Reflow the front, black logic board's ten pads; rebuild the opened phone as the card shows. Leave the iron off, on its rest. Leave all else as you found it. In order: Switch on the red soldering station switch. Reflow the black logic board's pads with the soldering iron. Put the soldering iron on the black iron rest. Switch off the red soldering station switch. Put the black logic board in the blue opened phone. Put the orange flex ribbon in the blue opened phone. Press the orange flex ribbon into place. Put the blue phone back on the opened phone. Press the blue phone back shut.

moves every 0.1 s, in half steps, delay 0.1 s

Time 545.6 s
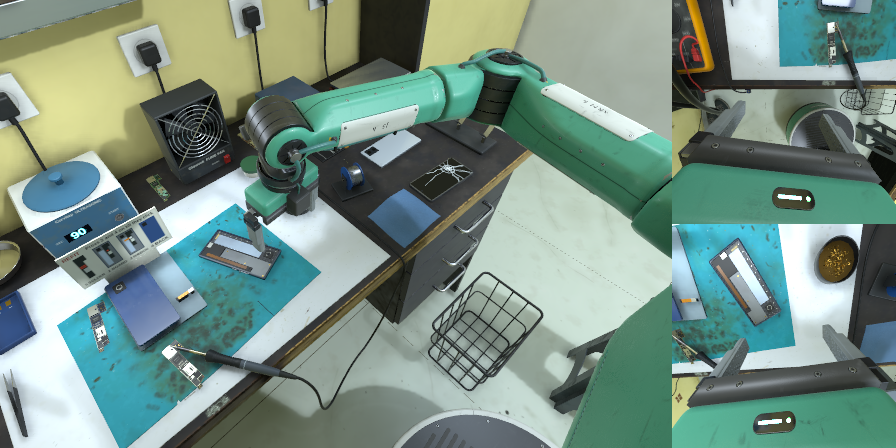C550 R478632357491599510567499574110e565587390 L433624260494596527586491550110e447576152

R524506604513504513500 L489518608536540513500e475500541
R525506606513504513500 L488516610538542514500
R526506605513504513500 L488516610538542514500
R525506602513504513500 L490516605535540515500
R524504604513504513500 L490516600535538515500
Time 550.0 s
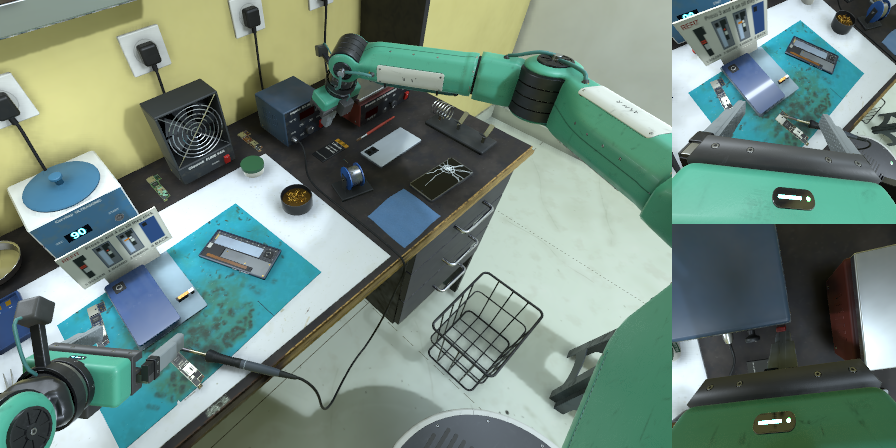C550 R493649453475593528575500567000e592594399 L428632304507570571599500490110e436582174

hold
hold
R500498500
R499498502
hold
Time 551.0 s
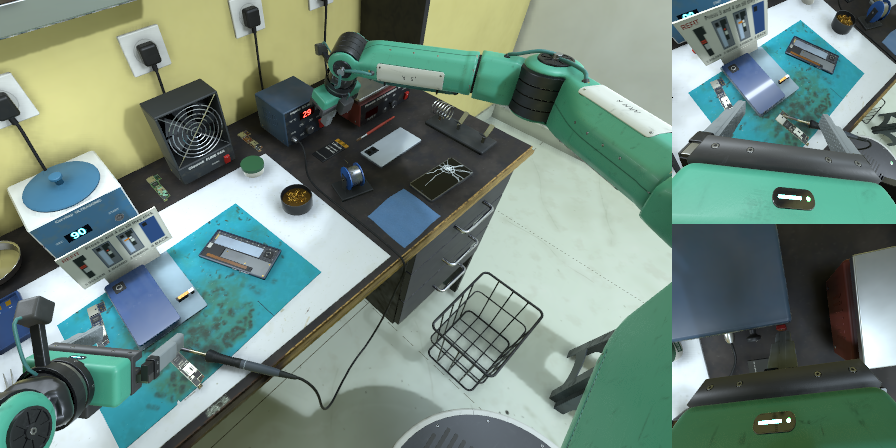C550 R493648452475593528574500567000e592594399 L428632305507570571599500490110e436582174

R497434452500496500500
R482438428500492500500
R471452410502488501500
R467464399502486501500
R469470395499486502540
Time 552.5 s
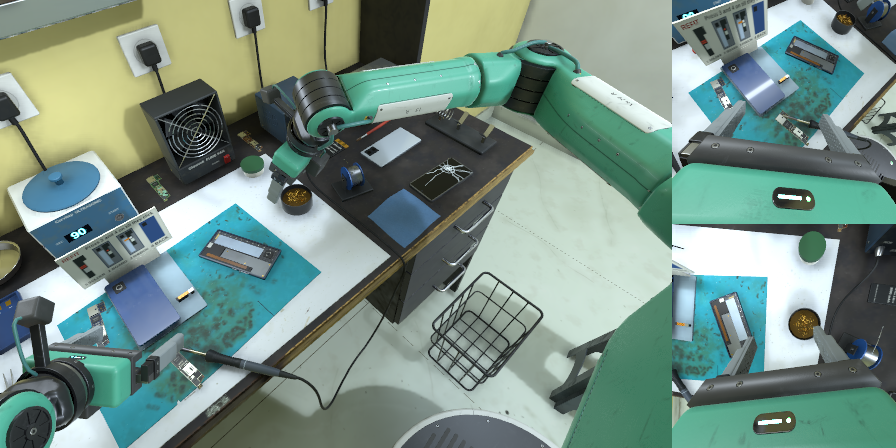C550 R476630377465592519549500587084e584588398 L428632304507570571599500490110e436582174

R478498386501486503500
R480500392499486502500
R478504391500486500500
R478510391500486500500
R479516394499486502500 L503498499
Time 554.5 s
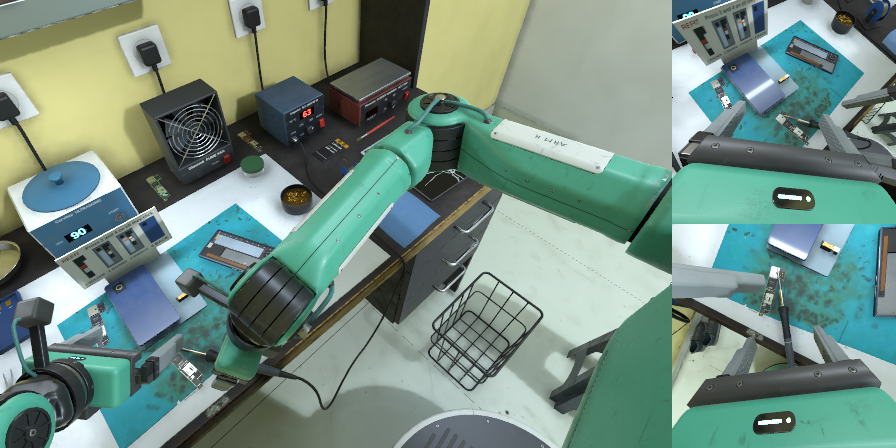C550 R460643302459591508520500598084e540594371 L428632304507570571599500490110e436582174

hold
hold
hold
R501522503500502500460
R497546505500502500460
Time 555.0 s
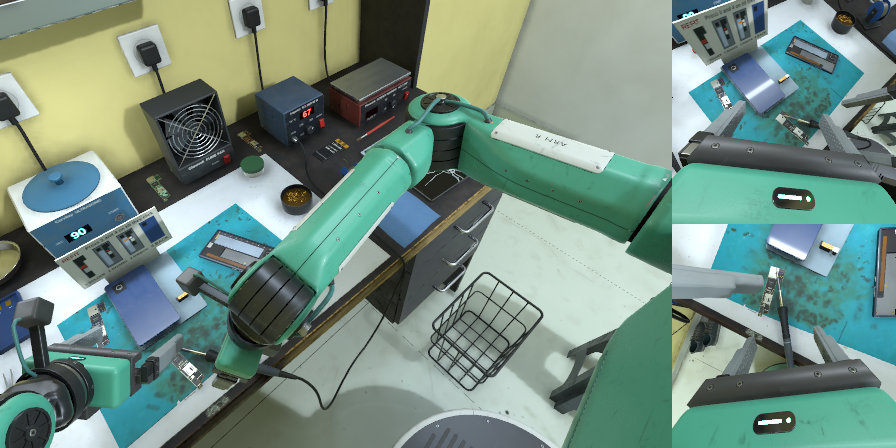C550 R460644303458591508520500598082e541594371 L428632304507570571599500490110e436582174

R498552504500502500466
R502546501
R503532499
R502520501
R502508501
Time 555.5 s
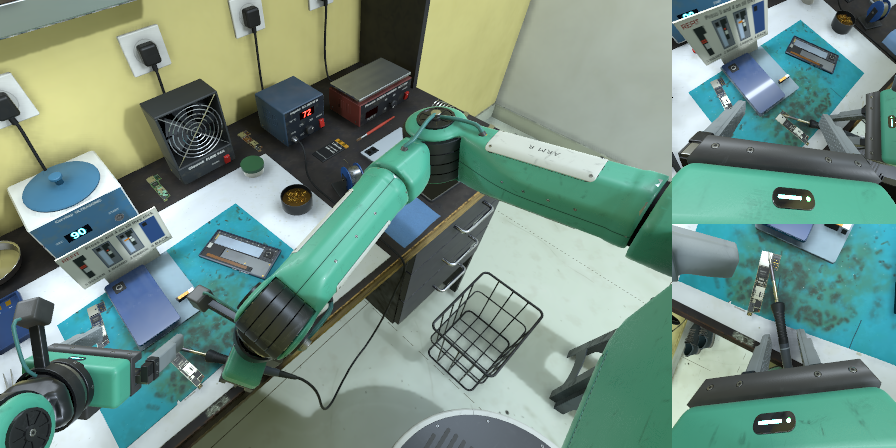C550 R459655303459591509522500598038e541600370 L428632304507570571599500490110e436582174

hold
hold
R503500499500500500462
R503498499
hold
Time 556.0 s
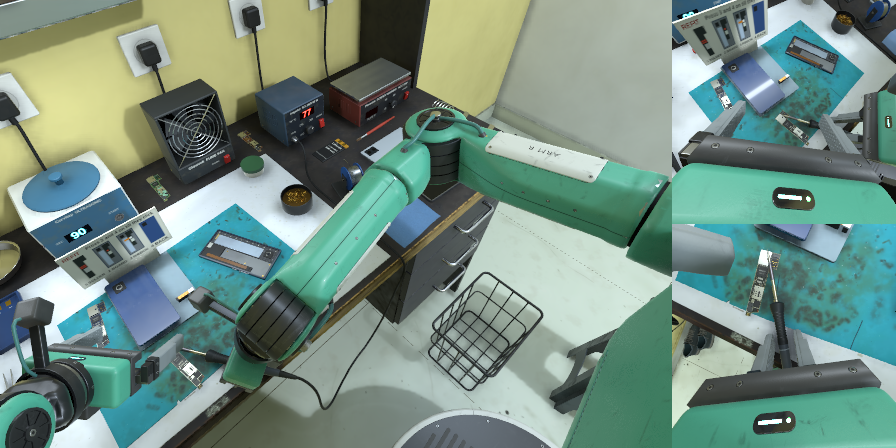C550 R459656304459591509522500598017e541601370 L428632304507570571599500490110e436582174

hold
hold
hold
hold
R502476501
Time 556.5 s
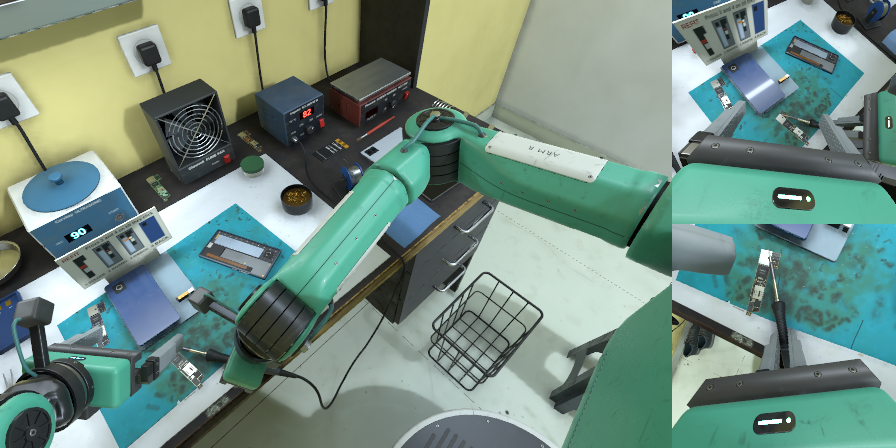C550 R459656303459591509522500598013e541601370 L428632304507570571599500490110e436582174

R502454501
R503442499498502495500
R504446496496504489500
R502454492492506476500
R504466488488510461500 L501500503500500500460
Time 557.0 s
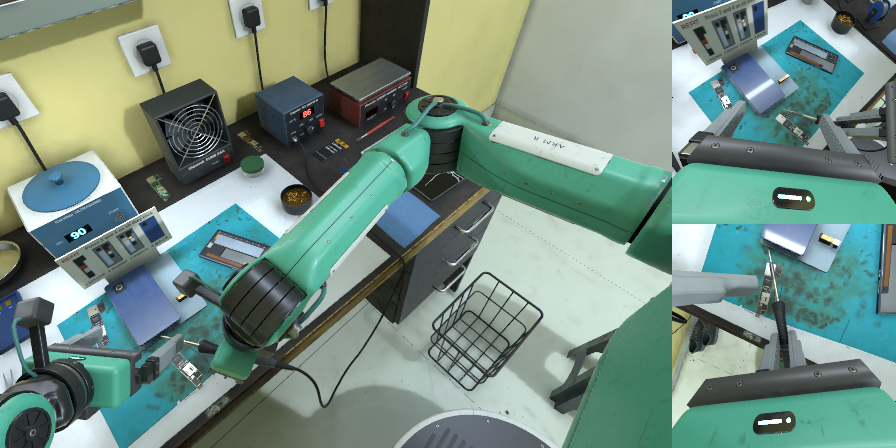C550 R460645303464593508523501597013e540595370 L428632304507570571600500490110e436582174

R504470487485512454500 L494510521500500500460
R506470483486512453500 L488524543500500500460
R508468484486512453500 L481538564500500500460
R506470483485512454500 L481544573500498500460
R504474487487510462500e472488457 L498542564500498500460
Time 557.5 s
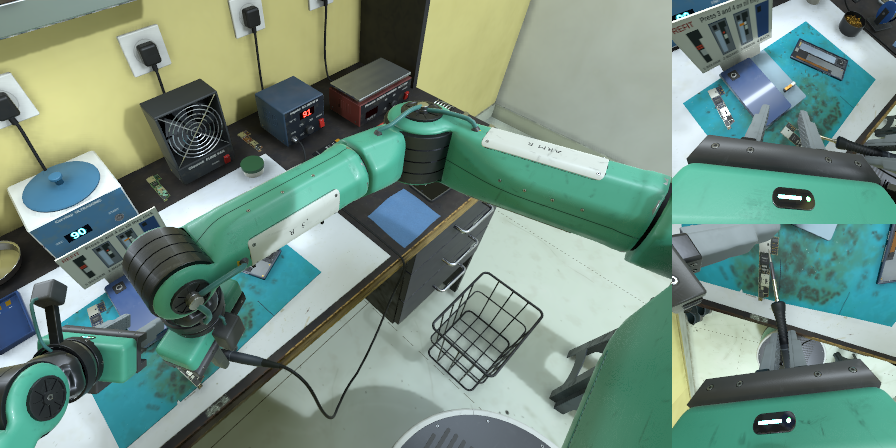C550 R460637299506600496534501594013e531590360 L424639314507570571599500490032e433584183

R504482491493506474500e479478470 L517536546499500502476e492510556
R504488496497502487500e488484483 L529532532e496508536
Re496494494 L530524521e497504530
L520516510e498506517
L509502504
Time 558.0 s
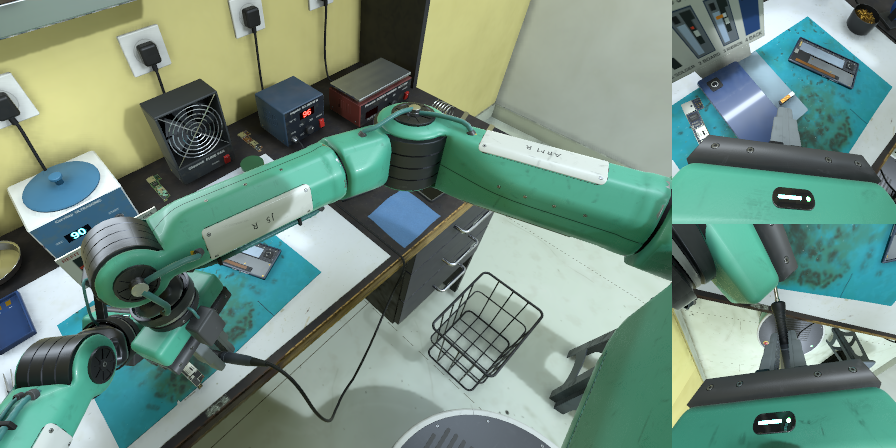C550 R460634297522597491538500593013e526587353 L429648325507571570600500490000e431587196

R503498499
hold
R503500499
R503508495
R501516489
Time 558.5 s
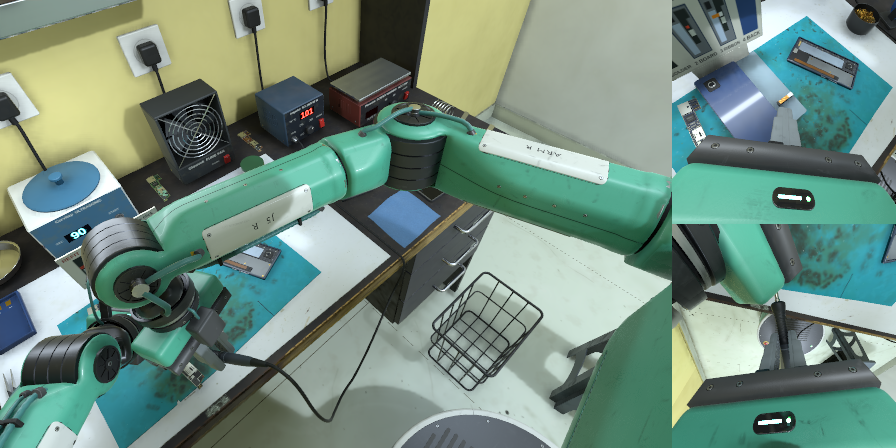C550 R460634297522597491538500593013e526587353 L429648325507571570600500490000e431587196

R501518489
R500516491
hold
hold
hold
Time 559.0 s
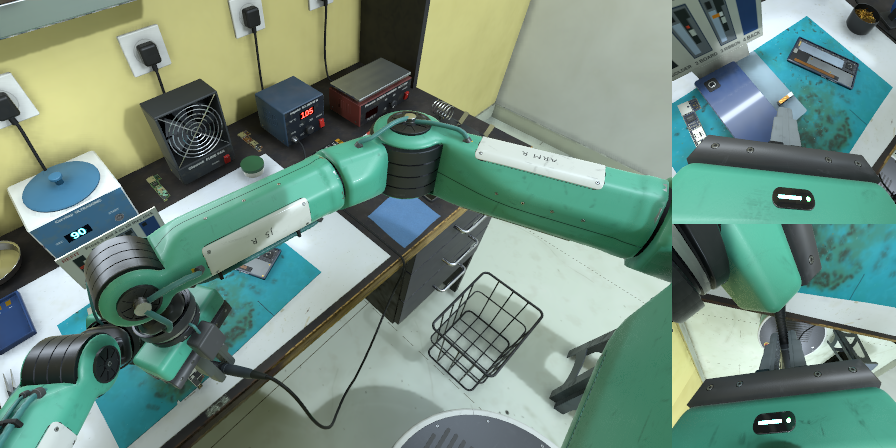C550 R460638295522597491538500593013e525589351 L429648325507571570600500490000e431587196

R503504499
R503508499
R503508499
R502504501
R502504501
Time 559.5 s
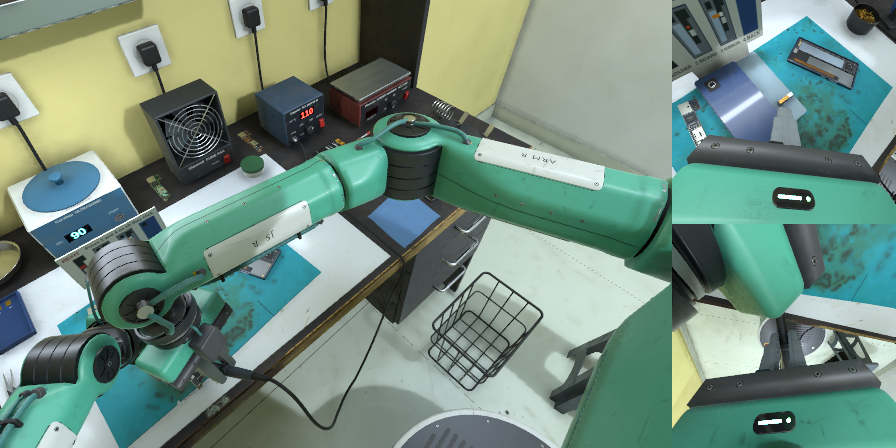C550 R460640295522597491538500593013e525590351 L429648325507571570600500490000e431587196

hold
hold
hold
R504500500
R504496500
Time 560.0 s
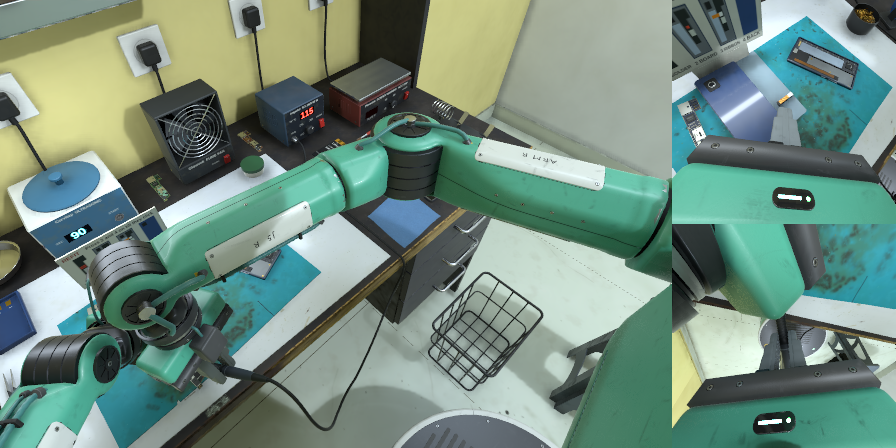C550 R460640295521597491538500593013e525590351 L429648325507571570600500490000e431587196

R504496497
R503496495
R502500496 L503498499
R503502499
hold
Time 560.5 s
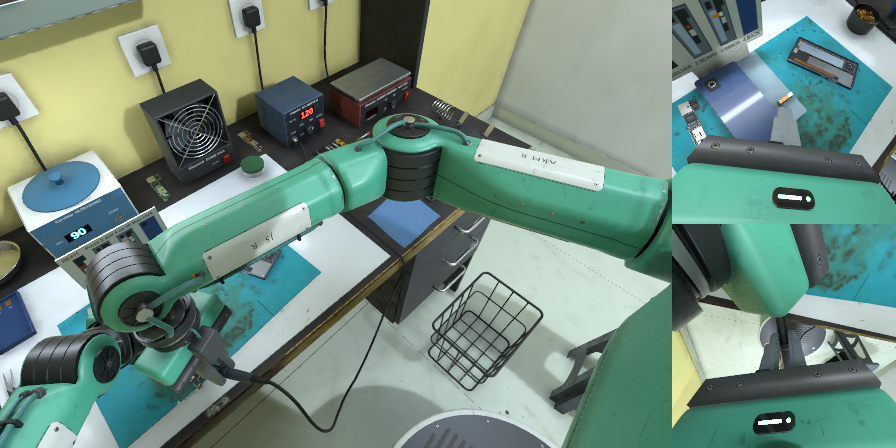C550 R460640294522597491538500593013e525590351 L429648325507571570600500490000e431587196

hold
hold
hold
hold
hold
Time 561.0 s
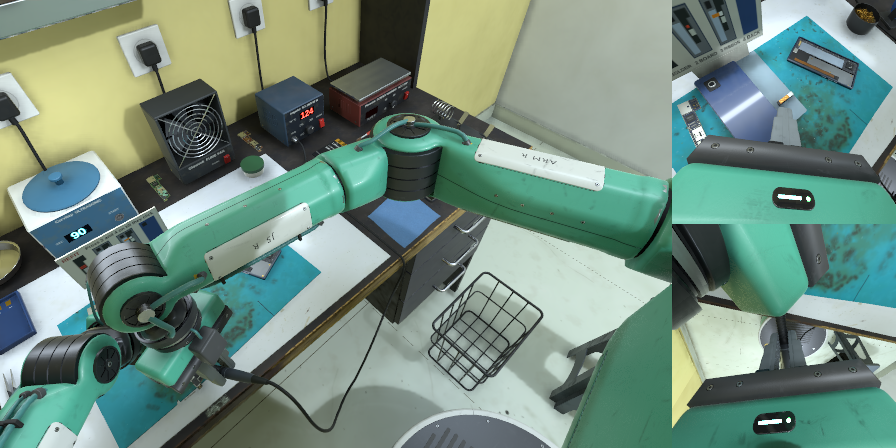C550 R460640294521597491538500593013e525590351 L429648325507571570600500490000e431587196

hold
hold
hold
hold
hold
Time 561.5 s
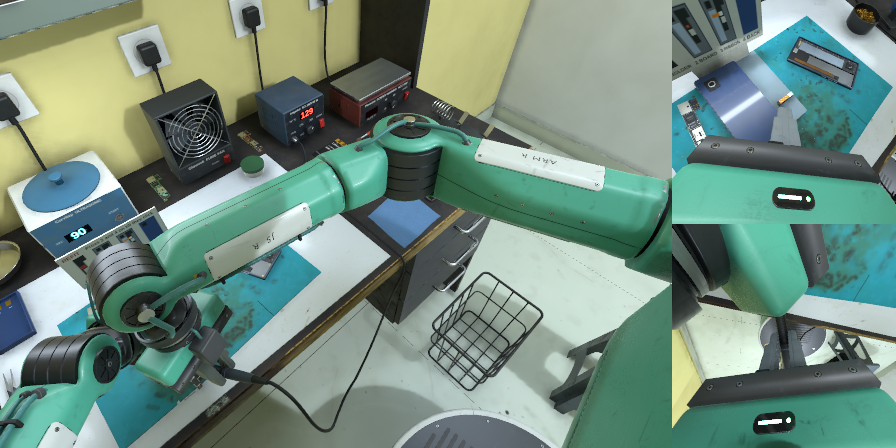C550 R460640294521597491538500593013e525590351 L429648325507571570600500490000e431587196

hold
hold
hold
hold
hold
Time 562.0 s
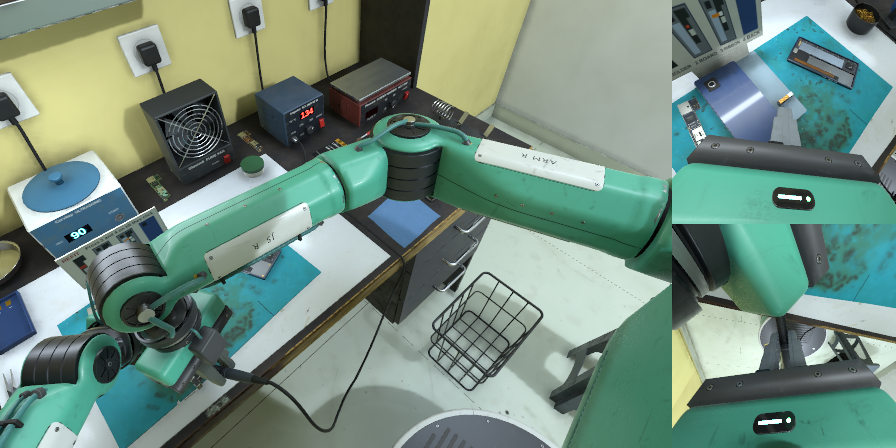C550 R460640294521597491538500593013e525590351 L429648325507571570600500490000e431587196

hold
hold
hold
hold
hold
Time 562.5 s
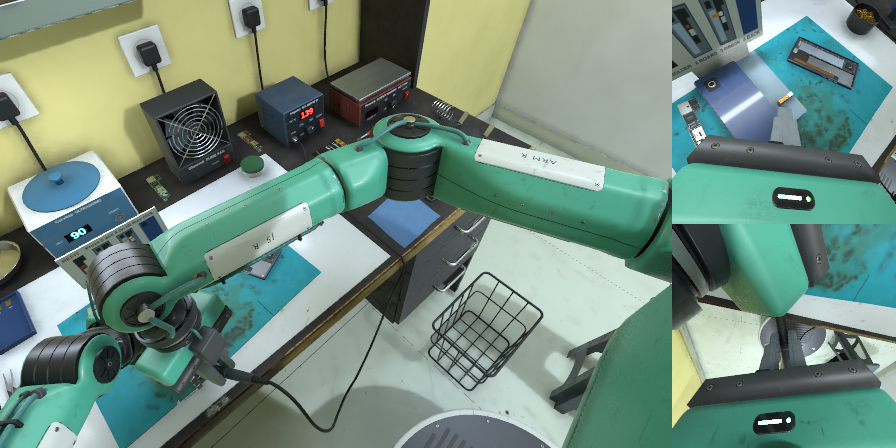C550 R460640294522597491538500593013e525590351 L429648325507571570600500490000e431587196

hold
hold
hold
hold
hold
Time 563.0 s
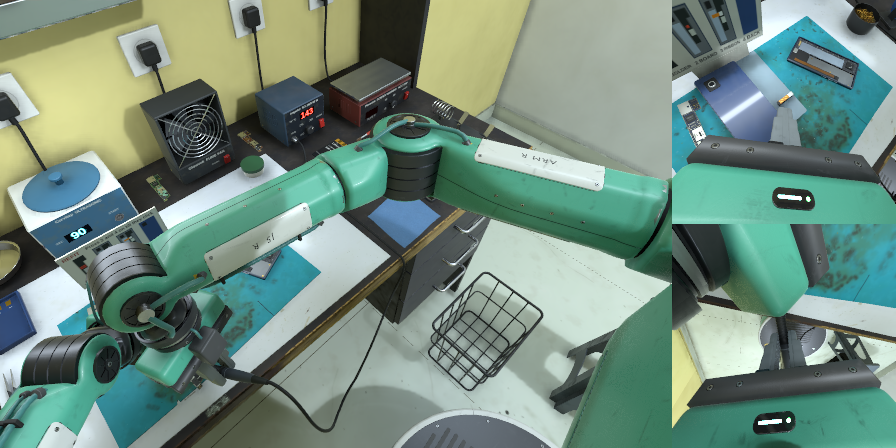C550 R460640294522597491538500593013e525590351 L429648325507571570600500490000e431587196

hold
hold
hold
hold
hold
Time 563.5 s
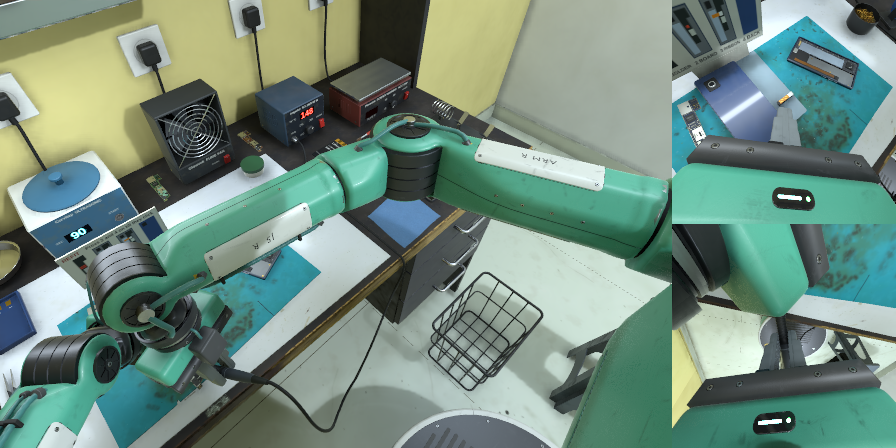C550 R460640294522597491538500593013e525590351 L429648325507571570600500490000e431587196

hold
hold
hold
hold
hold
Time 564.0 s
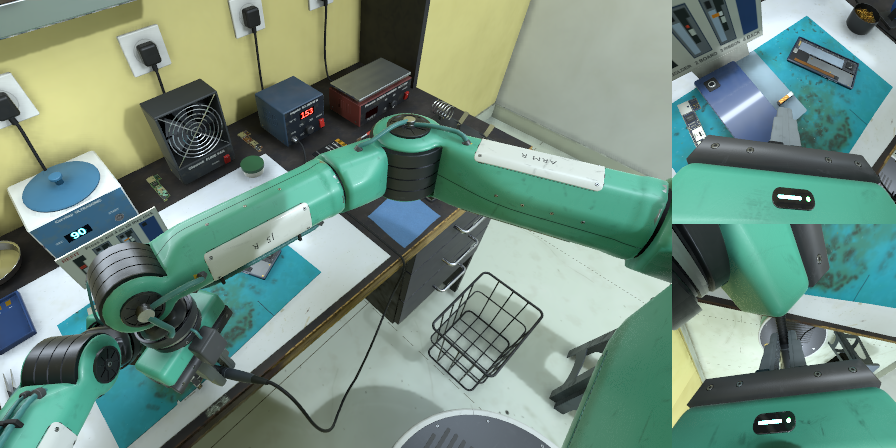C550 R460640294522597491538500593013e525590351 L429648325507571570600500490000e431587196

hold
hold
hold
hold
hold
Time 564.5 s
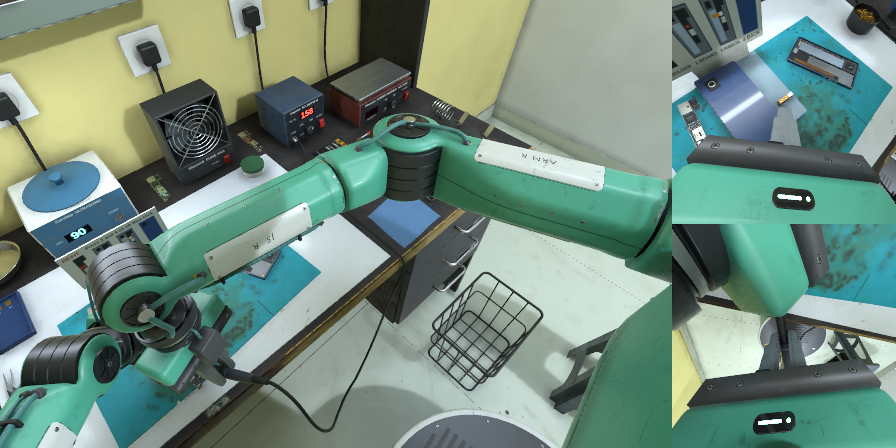C550 R460640294522597491538500593013e525590351 L429648325507571570600500490000e431587196

hold
hold
hold
hold
hold
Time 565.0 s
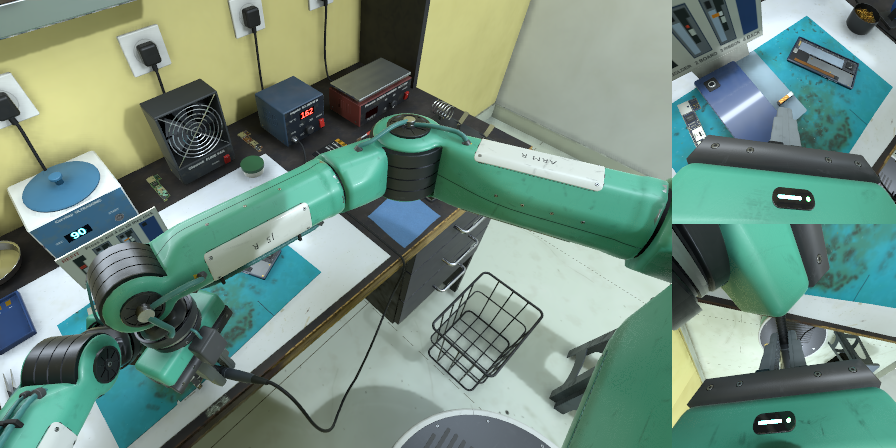C550 R460640294522597491538500593013e525590351 L429648325507571570600500490000e431587196

hold
hold
hold
hold
hold
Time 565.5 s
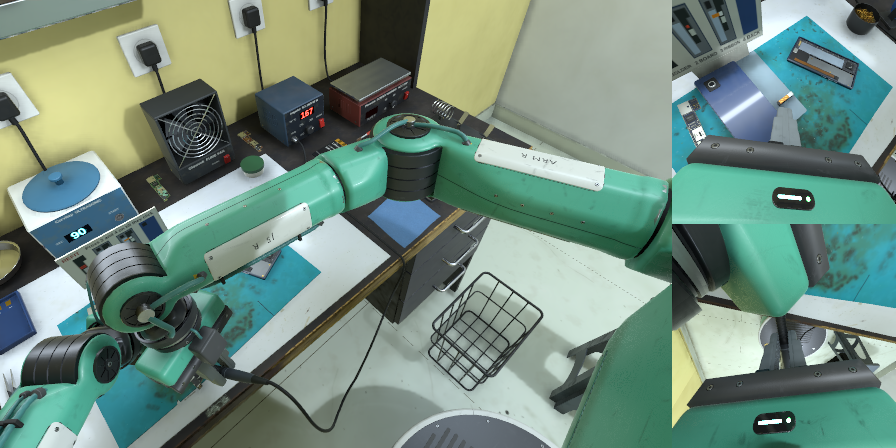C550 R460640294522597491538500593013e525590351 L429648325507571570600500490000e431587196

hold
hold
hold
hold
hold
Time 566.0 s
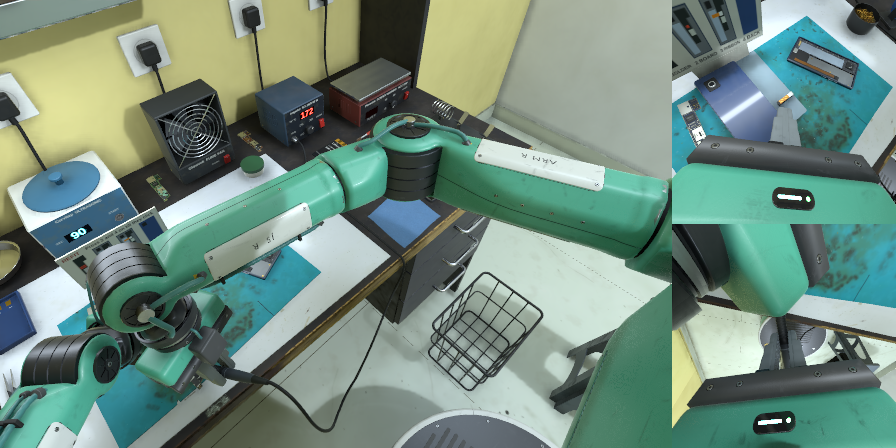C550 R460640294522597491538500593013e525590351 L429648325507571570600500490000e431587196

hold
hold
hold
hold
hold
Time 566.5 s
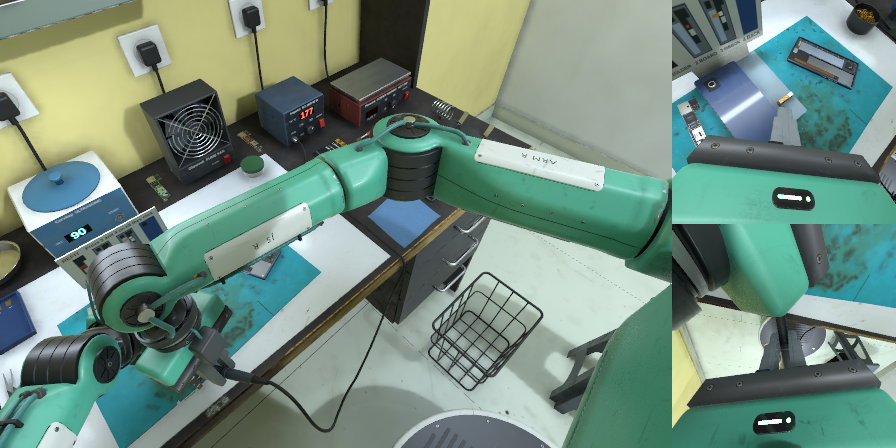C550 R460640294522597491538500593013e525590351 L429648325507571570600500490000e431587196

hold
hold
hold
hold
hold
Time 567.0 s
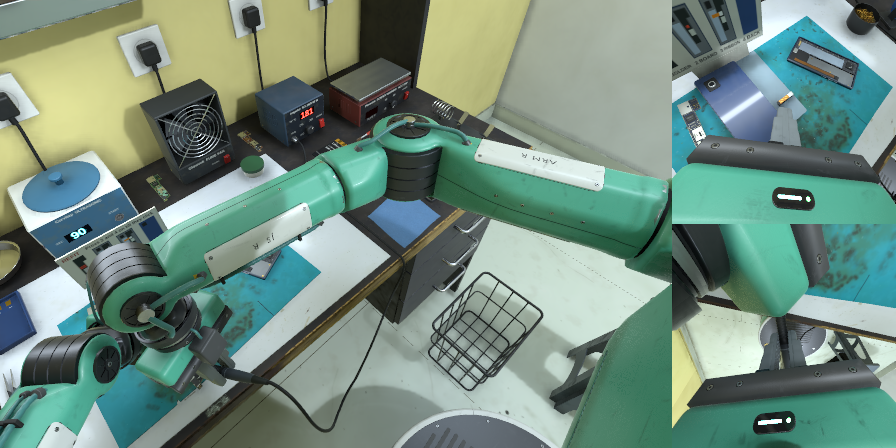C550 R460640294522597491538500593013e525590351 L429648325507571570600500490000e431587196

hold
hold
hold
hold
hold
